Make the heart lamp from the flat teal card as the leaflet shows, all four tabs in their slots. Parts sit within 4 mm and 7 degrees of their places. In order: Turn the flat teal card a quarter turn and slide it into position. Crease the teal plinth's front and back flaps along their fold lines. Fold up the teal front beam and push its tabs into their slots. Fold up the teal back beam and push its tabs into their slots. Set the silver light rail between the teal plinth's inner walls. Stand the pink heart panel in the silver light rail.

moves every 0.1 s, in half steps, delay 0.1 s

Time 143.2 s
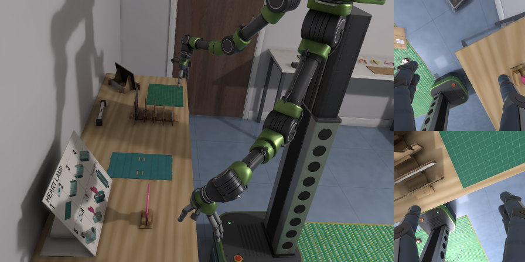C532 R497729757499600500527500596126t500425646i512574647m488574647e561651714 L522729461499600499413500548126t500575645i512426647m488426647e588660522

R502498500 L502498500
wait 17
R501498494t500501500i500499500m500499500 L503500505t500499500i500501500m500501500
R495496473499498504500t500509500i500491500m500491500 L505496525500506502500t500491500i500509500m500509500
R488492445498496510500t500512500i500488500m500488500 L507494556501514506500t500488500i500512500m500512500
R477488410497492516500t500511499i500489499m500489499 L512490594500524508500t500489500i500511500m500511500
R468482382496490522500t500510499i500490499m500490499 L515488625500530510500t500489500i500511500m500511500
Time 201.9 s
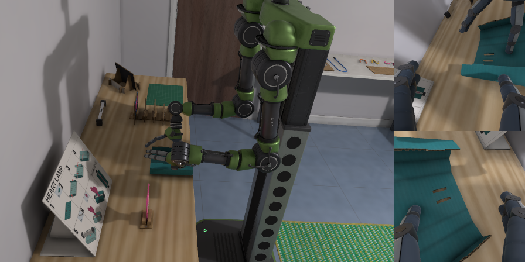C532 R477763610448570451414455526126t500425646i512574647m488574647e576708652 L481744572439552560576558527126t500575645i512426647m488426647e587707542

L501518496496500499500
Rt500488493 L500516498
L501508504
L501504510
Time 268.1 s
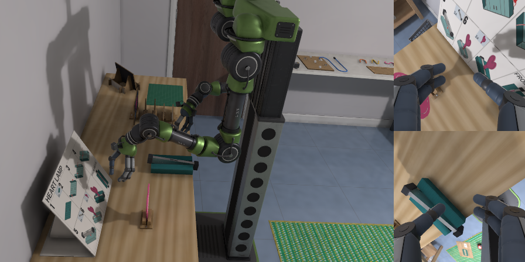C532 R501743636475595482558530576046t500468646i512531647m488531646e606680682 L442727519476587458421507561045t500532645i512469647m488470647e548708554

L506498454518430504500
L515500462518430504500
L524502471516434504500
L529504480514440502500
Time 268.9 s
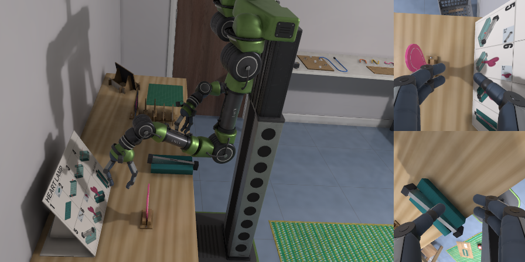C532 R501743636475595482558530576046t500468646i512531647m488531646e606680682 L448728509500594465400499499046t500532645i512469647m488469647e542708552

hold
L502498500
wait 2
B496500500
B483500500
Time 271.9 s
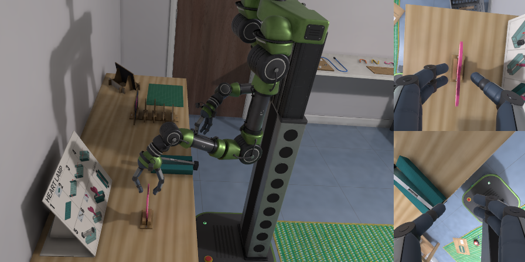C532 R526743637475595482558530576046t500468646i512531647m488531646e631680684 L474737511501594466400499496035t500527645i512475647m488475647e570708555

L502560502t500496500i500505500m500505500
L502548502t500496500i500505500m500505500
L502530502t500496500i500505500m500505500
L502514500t500496500i500505500m500505500
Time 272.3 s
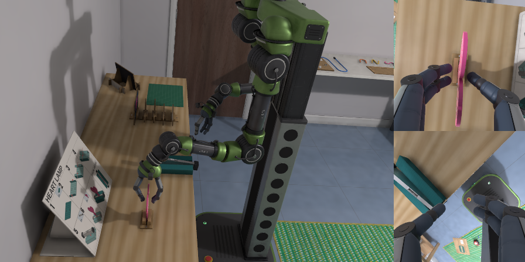C532 R526743637475595482558530576046t500468646i512531647m488531646e631680684 L474747511502594465400500495023t500521645i512481647m488481647e572708555

Lt500496500i500505500m500505500
Lt500496500i500505500m500505500
Lt500496500i500505500m500505500
Lt500496500i500505500m500505500
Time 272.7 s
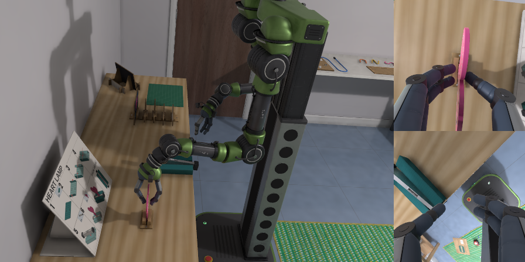C532 R526743637475595482558530576046t500468646i512531647m488531646e631680684 L474749511502594465400500495013t500516645i512486647m488486647e573708555

Lt500496500i500505500m500505500
Lt500496500i500505500m500505500
Lt500496500i500505500m500505500
Lt500495498i500504498m500504498
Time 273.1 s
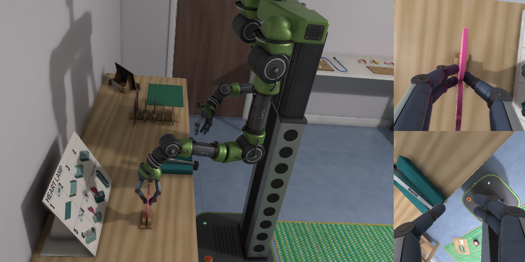C532 R526743637475595482558530576046t500468646i512531647m488531646e631680684 L474749511502594465400500495003t500512645i512492647m488492647e573708555

Lt500485492i500512494m500512494
Lt500475485i500519489m500519489
Lt500474484i500521488m500521488
Li500522488m500522488
L500498502
hold
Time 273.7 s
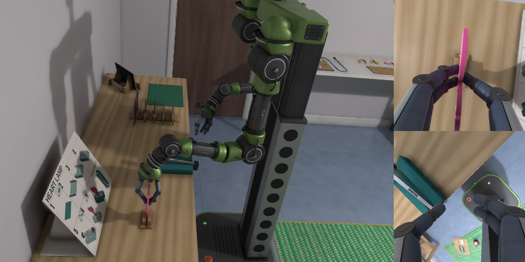C532 R526743637475595482558530576046t500468646i512531647m488531646e631680684 L474749511502594465400500495000t500509644i512494646m488494646e573708555

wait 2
L500486500
L500470500
L500446500
L500430500
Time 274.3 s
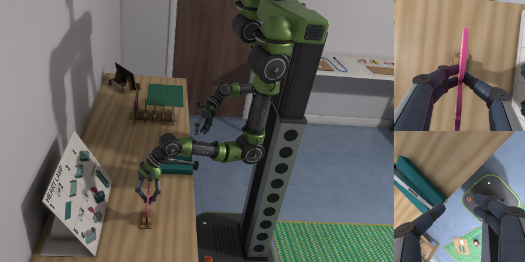C532 R526743637475595482558530576046t500468646i512531647m488531646e631680684 L474747512502594465400500495000t500509644i512494646m488494646e572708555

L500424500
L500428500
L500448500
hold
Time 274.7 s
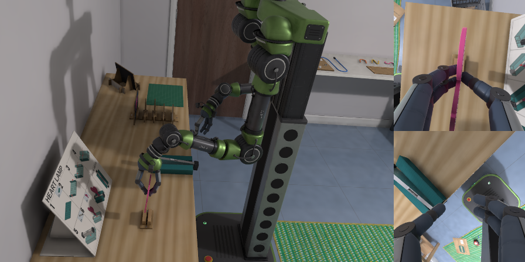C532 R526743637475595482558530576046t500468646i512531647m488531646e631680684 L474736512502594465400500495000t500509644i512493646m488493646e570708555

L502490500
hold
hold
L507500521500514500500
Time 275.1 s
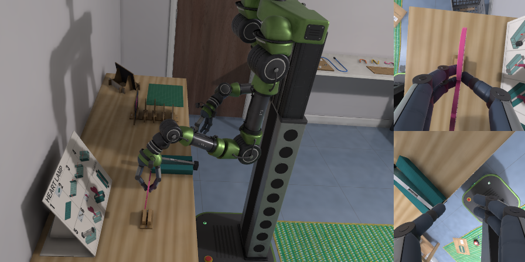C532 R526743637475595482558530576046t500468646i512531647m488531646e631680684 L474732511502594465400500495000t500509644i512493646m488493646e569708554

L512500544500528500500
L520500575498548498500
L527500598496560497500
L532500621497570496500
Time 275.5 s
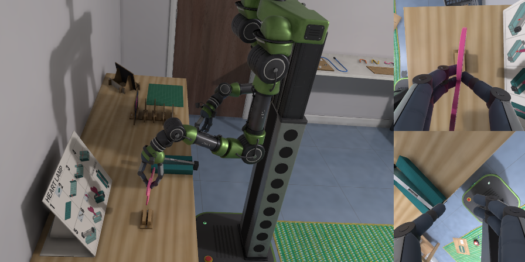C532 R526743637475595482558530576046t500468646i512531647m488531646e631680684 L476733519497594465401501512000t500509644i512493646m488493646e573708555

L537502636497572496500
L538500644499570496500
L539502648499566496500
L539502648499564496500
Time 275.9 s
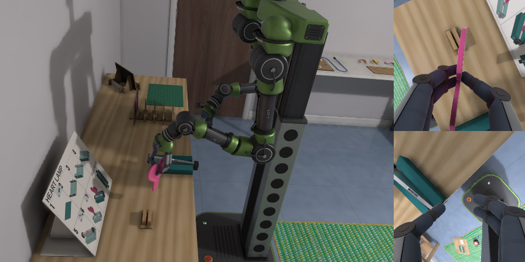C532 R526743637475595482558530576046t500468646i512531647m488531646e631680684 L481733541485593466413504550000t500509644i512493646m488493646e585707557

L539502648499562496500
L537502648501562496500
L537504648501562496500
L537506648499564496500
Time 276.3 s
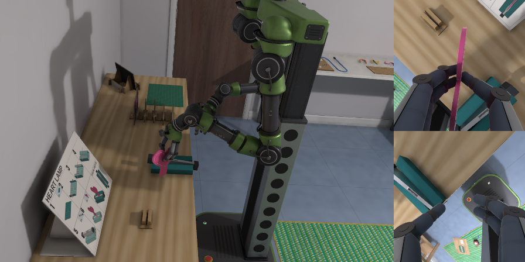C532 R526743637475595482558530576046t500468646i512531647m488531646e631680684 L487733565476593472436506576000t500509644i512493646m488493646e592706552

L537508646499566496500
L535510634499564496500
L531512617501560496500
L524510594501550496500
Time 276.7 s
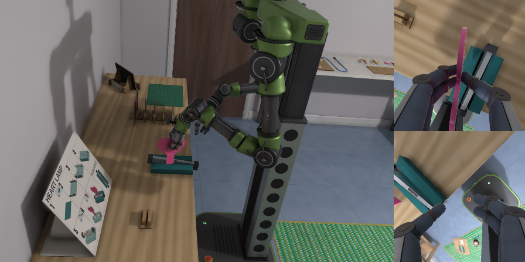C532 R526743637475595482558530576046t500468646i512531647m488531646e631680684 L492734589469593480468509594000t500509644i512493646m488493646e590706548

L517508571500540498500t500476486
L508504543500524498500
hold
L501500506
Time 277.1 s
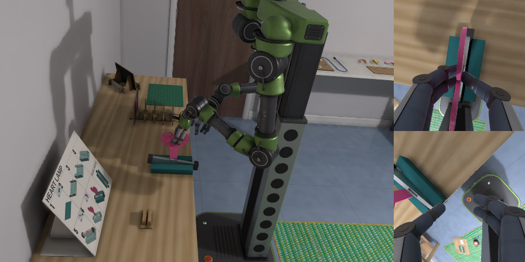C532 R526743637475595482558530576046t500468646i512531647m488531646e631680684 L495736600466593487488510599000t500509644i512493646m488493646e587707547

hold
hold
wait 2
R482500485504490499500 L505500476
R460502468510478499500 L510500451
